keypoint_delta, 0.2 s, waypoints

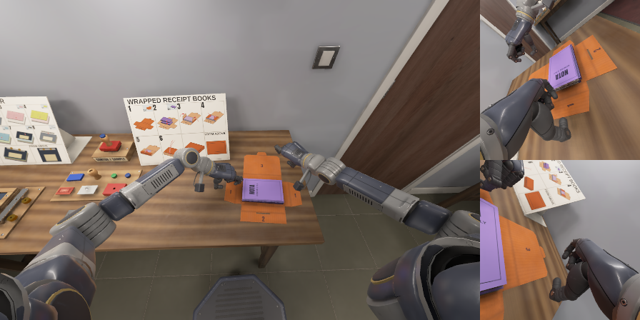R 189 578 495, -5 85 53, -68 -42 60, 28, tips 16 17 107, 16 77 107, 6 44 74, -10 40 66, -22 40 59. L -48 634 384, 7 100 1, -98 7 -20, 28, tips 16 -17 106, 16 -77 107, 6 -44 74, -10 -40 67, -22 -39 60. Base. Head -4 50. Camera 651, 0 77 64, 100 0 0

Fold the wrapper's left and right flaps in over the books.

R510513501525512451528536453t500500499i500500500m500500500r500500499l500500500 L500500500504499500495500498t500500500i500500500m500500500r500500500l501500499 B501501499
